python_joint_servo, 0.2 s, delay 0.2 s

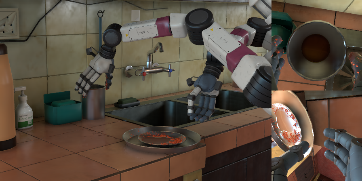R joints 137 0 82 108 100 44 19, 426 222 233, 0 54 -84, 0 -84 -54, 26, tips 0 -23 145, 23 21 147, 0 21 147, -23 21 146. L joints 146 -15 -50 64 64 -57 55, 830 339 284, 45 3 -89, 7 -100 0, 120, tips 0 69 146, 23 -68 147, 0 -68 147, -23 -68 147. Torso joints 85. Camera -530 1410 590, 71 -68 -18, -69 -73 1
right.servo_j([2.400, -0.003, 1.426, 1.882, 1.740, 0.775, 0.339])
right.gripper.move(0.026)
right.move_thumb(0.000, -0.023, 0.145)
right.move_index(0.023, 0.021, 0.147)
right.move_middle(0.000, 0.021, 0.147)
right.move_ring(-0.023, 0.021, 0.146)
left.servo_j([2.549, -0.261, -0.867, 1.117, 1.110, -1.001, 0.955])
left.gripper.move(0.120)
left.move_thumb(0.000, 0.069, 0.146)
left.move_index(0.023, -0.068, 0.147)
left.move_middle(0.000, -0.068, 0.147)
left.move_ring(-0.023, -0.068, 0.147)
torso.move(0.085)

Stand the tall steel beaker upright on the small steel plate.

right.servo_j([2.399, -0.003, 1.426, 1.882, 1.740, 0.775, 0.338])
left.servo_j([2.517, -0.247, -0.858, 1.089, 1.112, -0.979, 0.962])
left.gripper.move(0.108)
left.move_thumb(0.000, 0.062, 0.148)
left.move_index(0.023, -0.064, 0.148)
left.move_middle(0.000, -0.065, 0.148)
left.move_ring(-0.023, -0.064, 0.148)
